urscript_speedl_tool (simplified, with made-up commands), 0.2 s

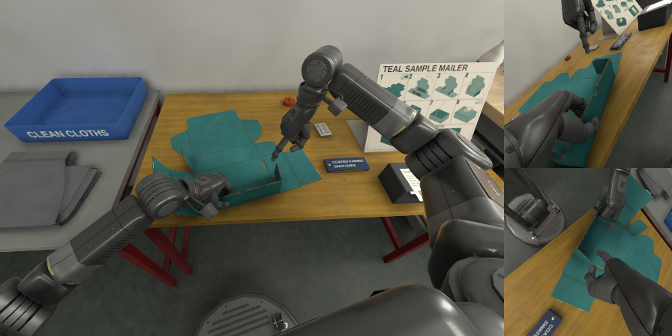R 161 427 432, 48 87 11, -85 49 -18, 0, tips 32 81 91, 27 143 97, 5 40 64, -9 37 59, -21 37 55. L -73 533 302, 21 98 2, -47 11 -88, 0, tips 28 -45 120, 22 -57 122, 3 -38 105, -12 -105 122, -28 -103 103. Base. Head -17 48. Camera 573, 1 78 63, 100 -2 0

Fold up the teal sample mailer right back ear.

right: speedl(in_tool([0.099, 0.108, 0.052, 0.19, -0.10, -0.09]), a=5)
right: rq_move(255)
right: set_thumb([0.000, 0.000, 0.000])
right: set_index([0.000, 0.000, 0.000])
right: set_middle([0.000, 0.000, 0.000])
right: set_ring([0.000, 0.000, 0.000])
right: set_little([0.000, 0.000, 0.000])
left: speedl(in_tool([-0.001, 0.002, -0.001, 0.00, 0.00, 0.00]), a=5)
left: rq_move(255)
left: set_thumb([0.000, 0.000, 0.000])
left: set_index([0.000, 0.000, 0.000])
left: set_middle([0.000, 0.000, 0.000])
left: set_ring([0.000, 0.000, 0.000])
left: set_little([0.000, 0.000, 0.000])
set_base([0.000, 0.000, 0.00])
set_head([0.00, 0.00])
